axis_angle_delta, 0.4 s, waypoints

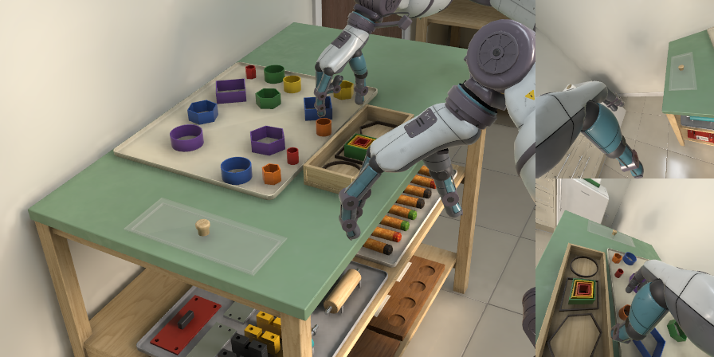R 644 -189 90, -1 1 -100, 75 66 0, 53, tips 22 8 153, 22 108 155, 9 55 93. L 468 443 256, 0 0 -100, -94 -35 0, 119, tips 22 14 152, 30 -130 154, 6 -130 154. Base. Camera 435 1254 843, 22 -81 -54, -97 -22 -6

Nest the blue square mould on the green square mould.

right position: 7.1 -10.3 -2.4; rotation: -0.03 -0.04 -1.00 28.3; gripper: 5.3; thumb: 0.0 0.0 0.0; index: 0.0 0.0 0.0; middle: 0.0 0.0 0.0
left position: 0.0 0.0 0.0
base: 0.0 0.0 0.0
